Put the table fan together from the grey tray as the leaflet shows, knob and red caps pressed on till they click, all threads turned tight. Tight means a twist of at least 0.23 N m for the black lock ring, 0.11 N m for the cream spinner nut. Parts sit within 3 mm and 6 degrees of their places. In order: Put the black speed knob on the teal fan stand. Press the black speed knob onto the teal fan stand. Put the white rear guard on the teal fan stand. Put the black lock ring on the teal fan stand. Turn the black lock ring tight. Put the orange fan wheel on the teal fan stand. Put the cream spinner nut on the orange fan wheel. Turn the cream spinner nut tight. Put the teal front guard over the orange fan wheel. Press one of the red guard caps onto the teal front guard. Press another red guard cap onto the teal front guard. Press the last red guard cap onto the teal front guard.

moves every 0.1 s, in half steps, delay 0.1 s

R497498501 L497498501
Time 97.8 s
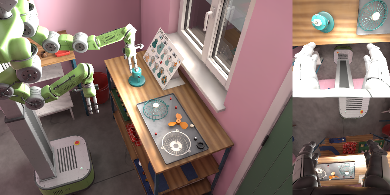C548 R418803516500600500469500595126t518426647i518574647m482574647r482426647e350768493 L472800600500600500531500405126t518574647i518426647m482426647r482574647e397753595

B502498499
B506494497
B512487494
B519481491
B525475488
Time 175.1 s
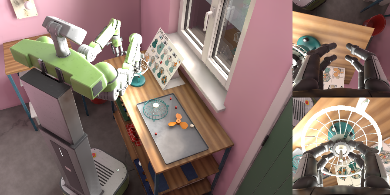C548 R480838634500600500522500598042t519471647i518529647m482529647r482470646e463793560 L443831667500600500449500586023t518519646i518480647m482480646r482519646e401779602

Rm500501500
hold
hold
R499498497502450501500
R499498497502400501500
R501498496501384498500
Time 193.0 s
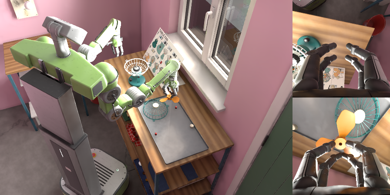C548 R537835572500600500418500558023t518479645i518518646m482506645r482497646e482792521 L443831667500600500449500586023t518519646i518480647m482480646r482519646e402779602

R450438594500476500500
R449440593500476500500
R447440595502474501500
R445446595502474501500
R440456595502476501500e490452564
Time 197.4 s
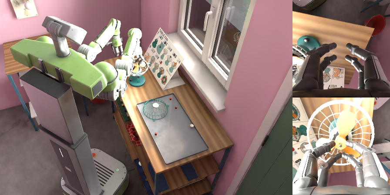C548 R479830638500600500403500476026t518478646i518519646m482507646r482496646e463777562 L443831667500600500449500586023t518519646i518480647m482480646r482519646e401779602

Rt500499499i500501499m500501499r500499499
Rt500498500i500501500m500502500r500498500
Rt500490501i500508500m500512500r500488500
Rt500490501i500510500m500518500r500482500
Rt500493501i500507501m500516501r500481501
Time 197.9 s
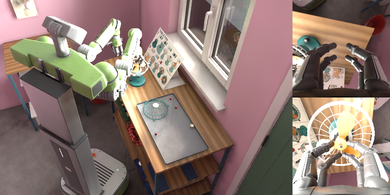C548 R479830637500600500403500477037t518472646i518524646m482514646r482489646e463777562 L443831667500600500449500586023t518519646i518480647m482480646r482519646e401779602

Rt500499500i500501500r500487500
Rt500503500r500493500
R499496497t500504500m500502500
R499494497t500504500
R501492496
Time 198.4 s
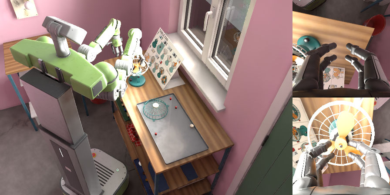C548 R479830638500600500403500477042t518470646i518528646m482527647r482473646e463777562 L443831667500600500449500586023t518519646i518480647m482480646r482519646e401779602

R501488496
R501484496
R499480497
R498476496
R498474496
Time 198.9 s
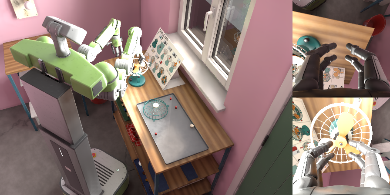C548 R479826638500600500403500477040t518472646i518528646m482528647r482473646e463774562 L443831667500600500449500586023t518519646i518480647m482480646r482519646e401779602

R501476496
R501482496e502478504 Le502500504
hold
hold
hold
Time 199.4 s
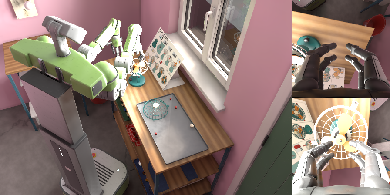C548 R479822638500600500403500477040t518472646i518528646m482528647r482473646e463771562 L443831667500600500448500586023t518519646i518480647m482480646r482519646e401779602

hold
R511490481500494500500t500501500i500497500m500497500r500503500
R525482464501486498500t500506499i500490498m500490498r500510498
R544476438500476500500t500502499i500497499m500496499r500504499
R561470418500470500500t500500501i500502500m500502500r500498500
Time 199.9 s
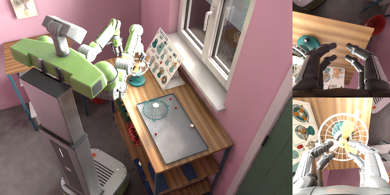C548 R485819631500600501406500467030t518476646i518522645m482522646r482479645e465772556 L443831667500600500449500586023t518519646i518480647m482480646r482519646e401779602

R573474404498464499500t500497501i500505501
R576486399497462501500
R575512401497462501500
R575534404497462501500
R575542404496462499500
